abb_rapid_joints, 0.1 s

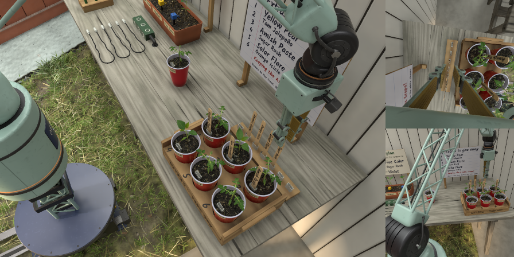R joints 35 47 83 0 51 55, 764 -511 985, -1 0 -100, -100 -1 1, 26. Torso joints 145. Base. Camera 291 -800 1672, 29 52 -80, 87 -48 1
MoveAbsJ [34.8,46.6,82.6,-0.2,51.0,55.0], vmax, fine, tool0;
g_MoveTo 26.0;
Set_torso [144.7];
Set_base [0.0,0.0,0.0];

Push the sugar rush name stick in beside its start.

MoveAbsJ [34.9,46.7,82.9,0.1,50.5,54.8], vmax, fine, tool0;
Set_base [-0.1,-0.1,0.0];
